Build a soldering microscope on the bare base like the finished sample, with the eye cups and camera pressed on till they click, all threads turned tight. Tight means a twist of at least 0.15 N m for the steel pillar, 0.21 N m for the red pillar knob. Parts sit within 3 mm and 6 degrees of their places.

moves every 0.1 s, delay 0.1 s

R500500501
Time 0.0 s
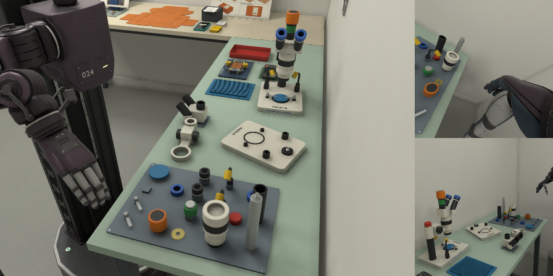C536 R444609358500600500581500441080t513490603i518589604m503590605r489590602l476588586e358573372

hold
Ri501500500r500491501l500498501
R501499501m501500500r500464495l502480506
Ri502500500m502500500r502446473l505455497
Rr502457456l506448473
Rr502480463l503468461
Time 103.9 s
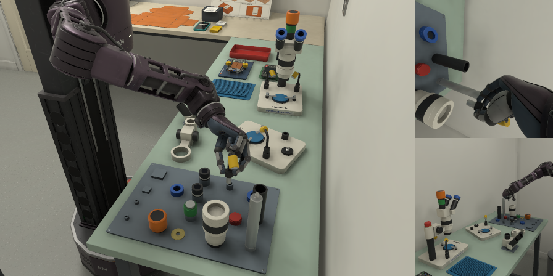C536 R512617380487555418599500485012t513525604i520550605m505550605r492536547l482535543e438558399

hold
hold
hold
hold
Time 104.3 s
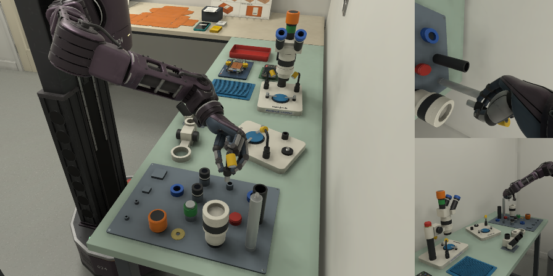C536 R511617380487555418599500485012t513525604i520550605m505550605r492536547l482535543e438559400

R500498503
R504499508500498500500
R509500515500496500500
R517501527499493500500
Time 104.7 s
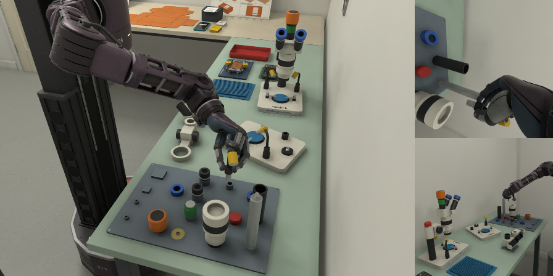C536 R513617382489555417599500487012t513525604i520550605m505550605r492536547l482535543e439559400

R524501537499490500500
R529501544500488500500e526500513
R531502547500488500500e530498517
R531503547500489500500e529500518
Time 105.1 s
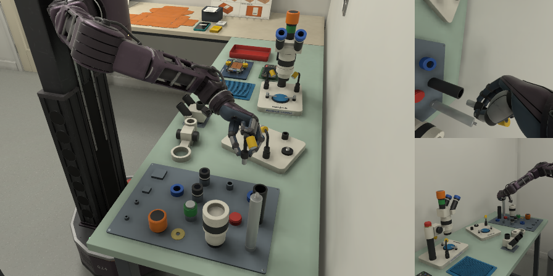C536 R524618397501555416600500502012t513525604i520550605m505550605r492536547l482535543e447559404

R530503546500489500500e529503520
R529504547499490500500e529506522
R528506547499492499500e529506525
R528509548500493499500e530507529
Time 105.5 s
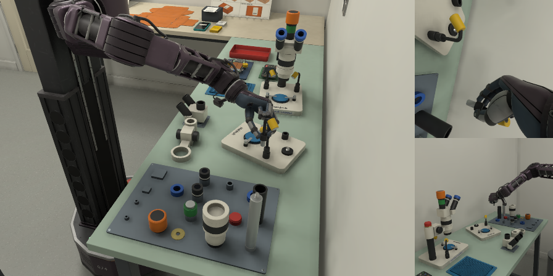C536 R537620417514554417599501517012t513525604i520550605m505550605r492536547l482535543e460560413

R527511548500493500500
R527513548500494500500
R526516547500496499500
R524520546499498499500t501513496i498495498e524519541
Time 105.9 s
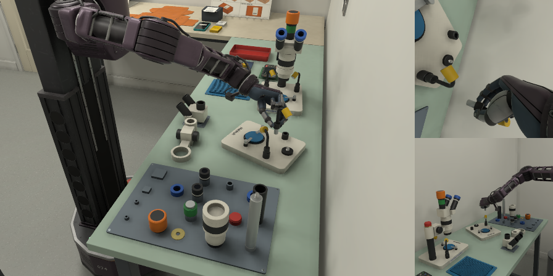C536 R549625437521554418597500525012t513525604i520550605m505550605r492536547l482535543e473565427

R523523546499498500500t501514495i498494498m500493497
R521525544t502516495i498493498
R519527542m500492497
R516526536500500499500
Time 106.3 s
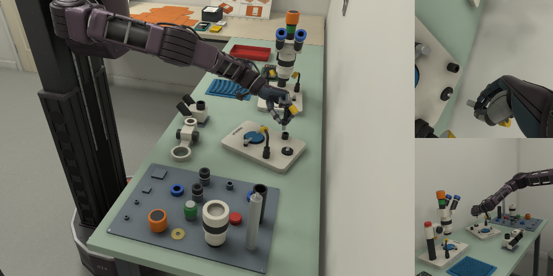C536 R559636456522553418596501527012t513526604i519550605m505551605r492536547l482535543e482575445

R513523529i499492497
R508516519500501499500e499525528
R504510510e498519516
R501505503t501514496i499494498m500493497
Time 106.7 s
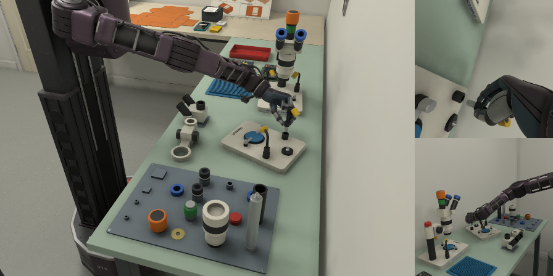C536 R564644467521553418597500525012t513526604i520550605m505550606r492536547l482535543e483586462

Rt500511496i499495498m500495497
hold
R499499501
Rt501511497
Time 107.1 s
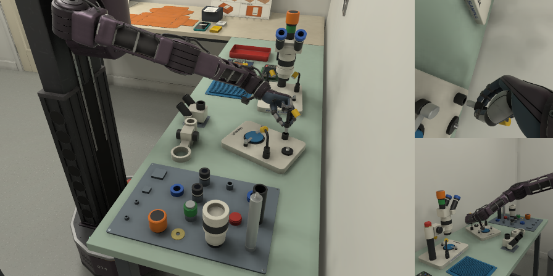C536 R564645467522553418597500526012t512525604i520550605m506551605r492536547l482535543e483589464

hold
hold
hold
hold
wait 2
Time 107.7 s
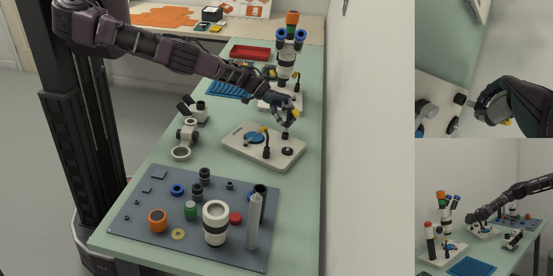C536 R564645467522553418597500526012t512525604i520550605m506551605r492536547l482535543e483589463

R500499501501502501500
R500500500502503501500
R500500501503504502500e499505505
R500500500504505502500
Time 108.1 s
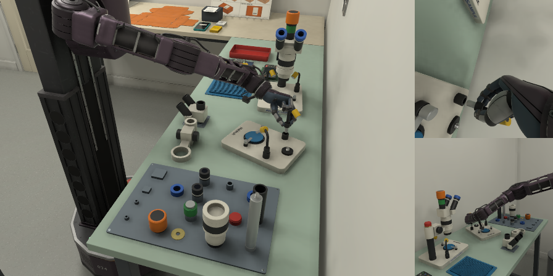C536 R564645467519555419597500523012t512525604i520550605m506551605r492536547l482535543e483589464

R500500500504505502500
R500499501503503501500e499504504
hold
R499500500501501500500
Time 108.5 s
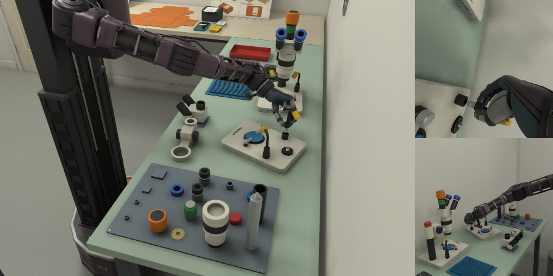C536 R564646467513560421598502517012t512525604i520550605m506551605r492536547l482535543e483590467

hold
hold
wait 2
Rt502512497i499496499
hold
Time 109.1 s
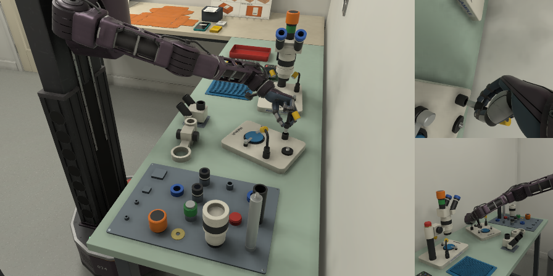C536 R564646467512560421599502516012t512525604i520550605m506551605r492536547l482535543e482591467

hold
hold
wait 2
Rt502516494i499492497m499492496
Rt502518494i499491497m499491497
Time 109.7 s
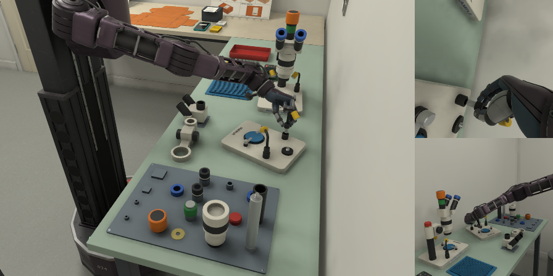C536 R564646467512560421599502516012t513526604i519551605m506551605r492536547l482535543e482591467

Rm499490496
Ri499491497
Rt502518493
hold
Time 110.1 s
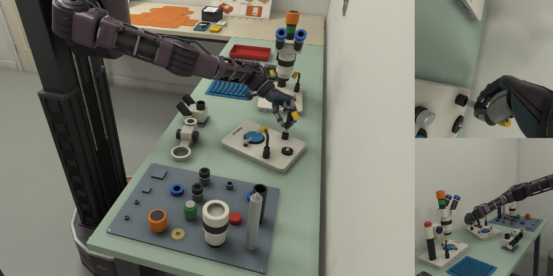C536 R564646467512560421599502516011t513526604i520550605m505550605r492536547l482535543e482591467

hold
R499500501
hold
R499501501e498505501
R499502500e497507500
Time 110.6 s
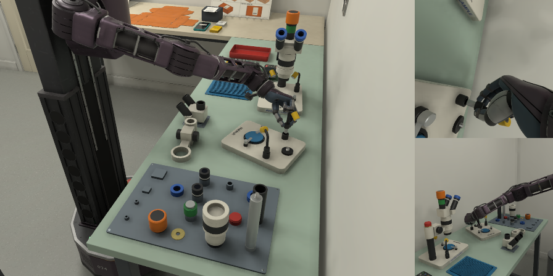C536 R564646467512560421599502516011t513526604i520550605m505551605r492536547l482535543e482591467

R499504500e498507502
R500504500e498506504
R499504501e498505504
R499504501e498505503
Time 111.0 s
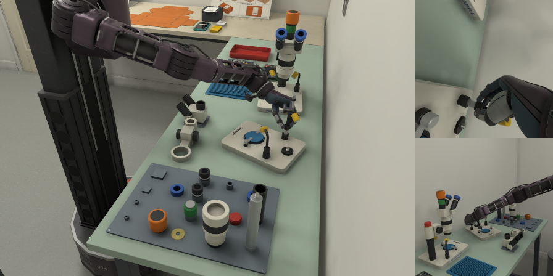C536 R564647467512560421599502516011t513526604i520550605m505551605r492536547l482535543e481594468

R499503501t502521492i498490496m500489495
Rt502523491i498489496m500488494
Rt503525489i498488495m499487493
hold
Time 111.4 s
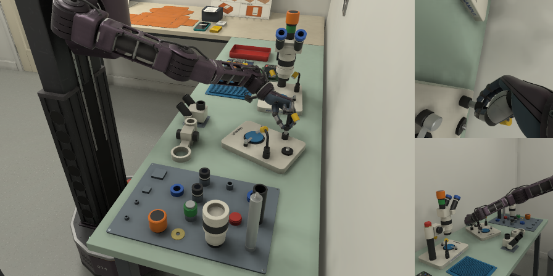C536 R564648467512560421599502517011t512526604i520549605m506551605r492536547l482535543e481595468

Ri497489496
hold
hold
hold
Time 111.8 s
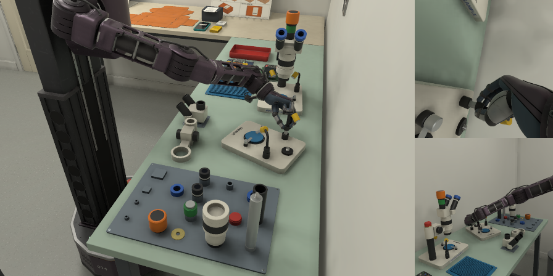C536 R564648467512560421599502517011t512527604i520549605m504551605r492536547l482535543e481595468

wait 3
Rt502513496i499494498m500493497
Rt499500500i500499500m500499500
Rt500498500i500502500m500502500
Rt500496500i500504500m500504500
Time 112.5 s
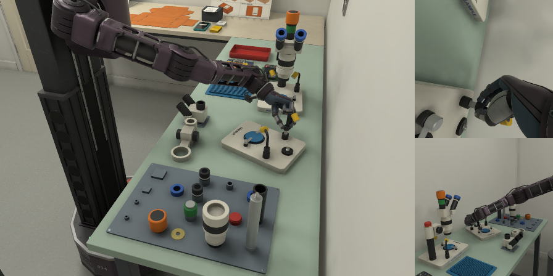C536 R564648467512560421599502517012t511526604i519550605m504551605r492536547l482535543e481595468

Rt501492500i500511500m500509500r500500501l500500501
Rt501492500i500511500m500509500r500498505l500499503
Rt501496500i500507500m501506500r500499504
Ri500502500m501502500l501499504
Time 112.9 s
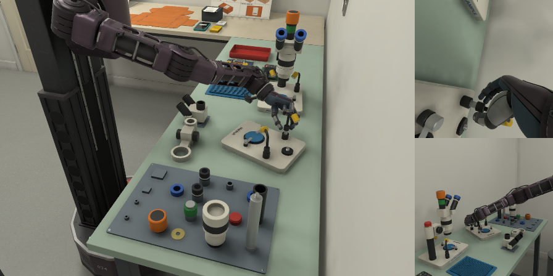C536 R564649467512560421599502516028t512519604i519559605m504559605r492535548l482534544e481595468

Rr500500502l501499503
Rl500499503
R499498503r500500502l500499502
R498495506r500500502e499503500
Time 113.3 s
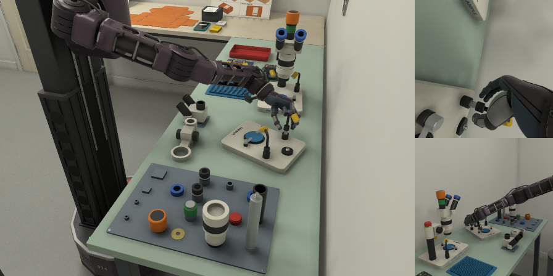C536 R564649467512560421599502516031t512518604i519561605m505561605r492534552l482533549e481595468

R498492510
R497489514r500500502l500501501
R497488515
R498491512
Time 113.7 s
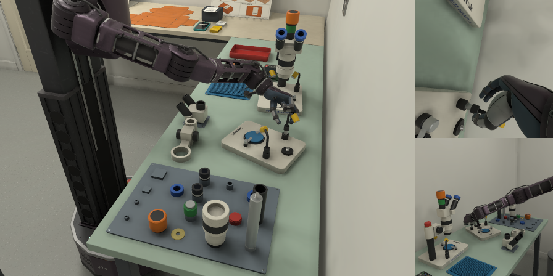C536 R563645472512560421599502517031t512518604i519561605m505561605r492534555l482533550e481595469

R499495507
R499497504
hold
hold
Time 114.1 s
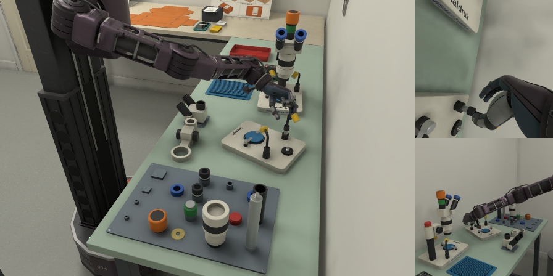C536 R563643474512560421599502516031t512518604i519561605m505561605r492534555l482533550e481594470

hold
Rt504502501i501503500
Rt524514498i502515500m500510502r500499506l501500501
Rt541531488i503541491m500527502r499505527l500500512
Rt540546474i502547483m499554490r495539545l494518534
Rt517552464i501538480m498554481r494577528l485553531
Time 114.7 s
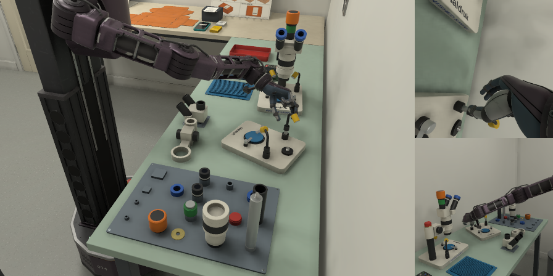C536 R563643474512560421599502516033t536529603i521579605m505572608r491533564l482532553e481594470

Rt494544467i500521484m498538479r495578502l484567509
Rt490524481i500510491m499516487r497548485l489549491
Rt494509492i500505495m500506494r500516489l497520489
Rt494503499i500503497r500508493l500507494
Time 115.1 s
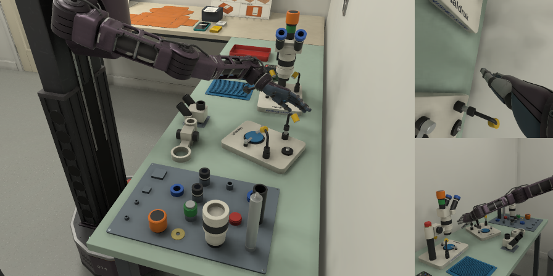C536 R563643474512560421599502516025t552584563i522618584m504626588r485614590l467595579e481594470

R499499500501500499500r500505494l500505495
R500499499505501498500t496501501
R502498497509501498500t499501500r500502497
R503497496513502497500r500502497
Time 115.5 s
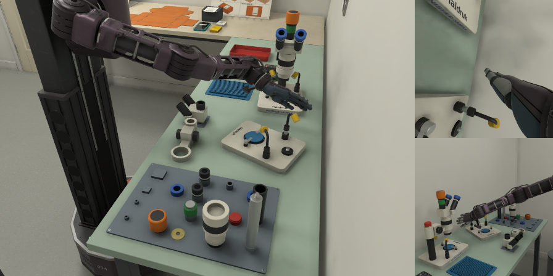C536 R563643474512562423599500516025t547587563i522621581m504629586r485620584l466603572e481594469

R503497496516503495500r500502497
R503497496517503495500
R503497496517502495500
R503497496517502495500
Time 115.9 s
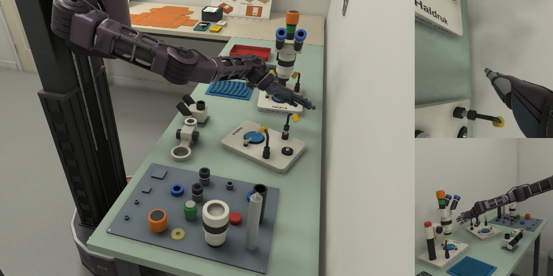C536 R565643473514577438599492512025t547587562i522621581m504629586r486620585l466603572e481594461

R503497495517503495500
R503498495517503495500
R503498496517502495500
R503498496517502495500
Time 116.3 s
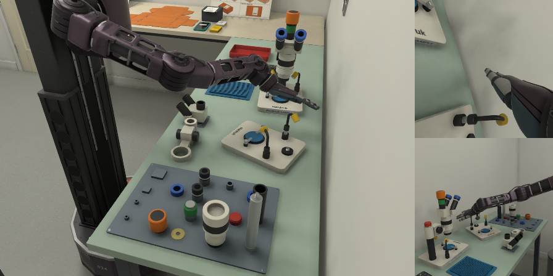C536 R567642471518589459598483505025t547587562i522621581m504629586r486619585l466603572e479595454

R503498496517503495500
R503498495517503495500e495502487
R503498495517503495500
R503498496517502495500
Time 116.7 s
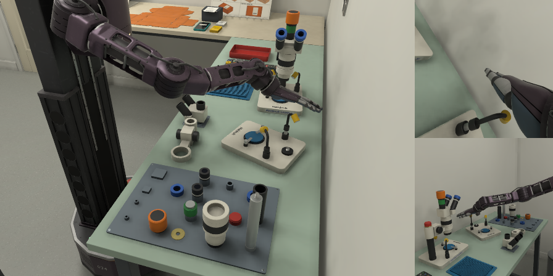C536 R569642470523596481597476495025t547587562i522621581m504629586r486619585l466603572e476597448

R503499496517502495500
R503499496517502495500
R503500496516503496500
R502502497514502496500
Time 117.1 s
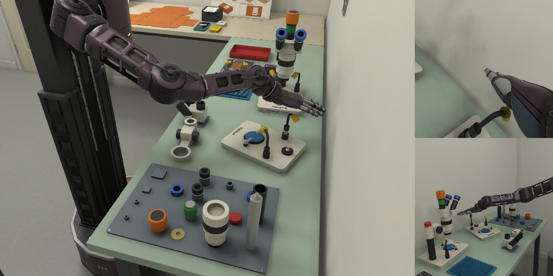C536 R571641468530595505595471485025t547587562i522621581m504629586r486619585l466603572e473599444

R502506498510502497500
R501512499505501498500
R500514501502500499500
R499512501
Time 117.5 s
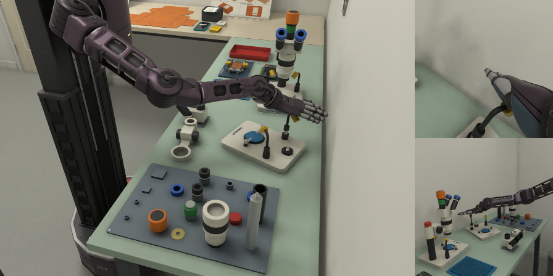C536 R572644468534592519593470478025t547587562i522621581m504629586r486619585l466603572e471602444

R499508502
R499508503
R499509503
R499510503
